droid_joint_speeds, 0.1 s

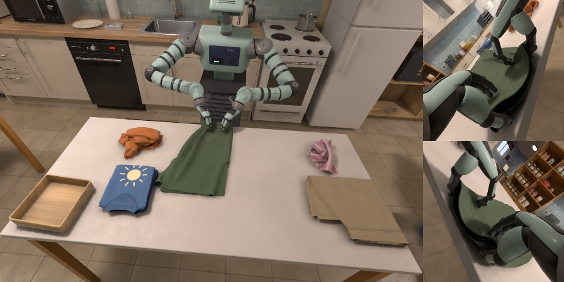R joints 68 48 -66 112 47 -67 78, 540 -43 839, 19 11 -98, 85 48 22, 30, tips 13 22 103, 18 62 105, 3 67 105. L joints 60 48 -56 112 49 -68 68, 542 61 839, 19 -11 -98, -84 49 -22, 48, tips 13 -8 105, 18 -69 105, 3 -69 105. Torso joints 189. Base. Camera 1446 80 1610, -71 -8 -70, -13 99 2

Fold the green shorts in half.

[0.23, -0.05, -0.09, -0.22, 0.64, -0.13, -0.19, 0.80, 0.000, -0.021, 0.012, 0.000, 0.000, 0.000, 0.000, -0.012, 0.002, 0.29, -0.08, -0.12, -0.24, 0.65, -0.32, -0.08, 0.55, 0.006, -0.073, -0.010, -0.001, 0.043, -0.005, 0.000, 0.025, -0.005, 0.000, 0.000, 0.000, 0.00]
